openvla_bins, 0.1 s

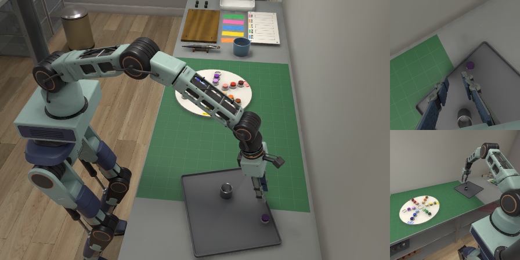R 220 201 1182, 27 75 61, -32 66 -67, 35. Base. Camera 1867, 0 -72 -69

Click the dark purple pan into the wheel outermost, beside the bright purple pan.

130 139 121 128 132 131 66 128 128 128
